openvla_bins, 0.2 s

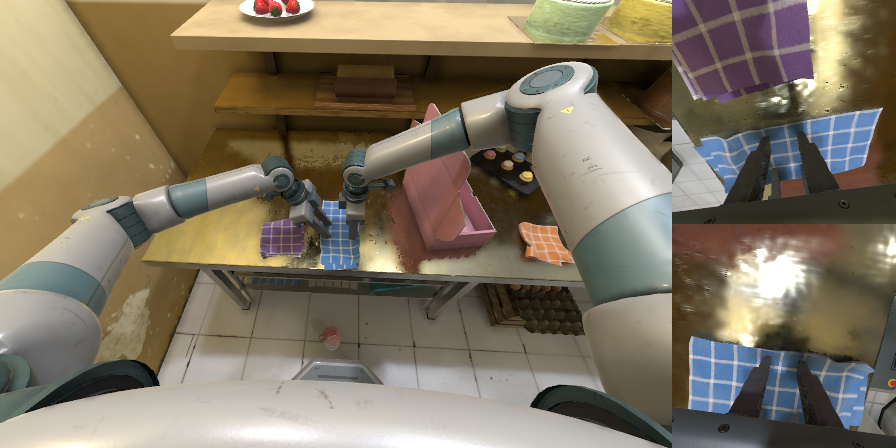R 52 19 788, 0 58 81, -4 81 -58, 37. L -28 16 786, 44 53 72, 3 -82 58, 38. Base. Head 3 54. Camera 671, 0 -58 -82

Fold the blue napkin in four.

128 130 130 128 128 128 74 128 130 131 128 128 128 75 128 128 128 128 128
